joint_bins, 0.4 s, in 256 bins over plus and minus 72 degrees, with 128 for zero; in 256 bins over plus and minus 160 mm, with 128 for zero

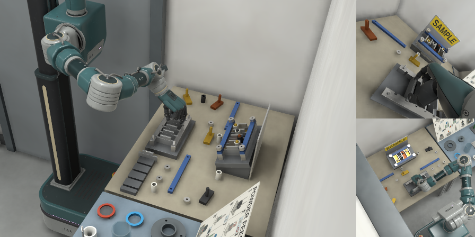R joints 94 36 -112 124 43 -76 100, 482 -38 69, 0 -2 -100, 100 0 0, 25, tips 15 19 124, 15 72 125, 7 45 63, -10 42 56, -22 42 51. Torso joints 634. Base. Camera 909 -1338 1170, -24 74 -63, 94 34 5

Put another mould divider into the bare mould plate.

127 128 128 128 127 128 128 68 127 114 131 126 143 131 128 128 128 128 128 128 128 128 128 128 128 128 128
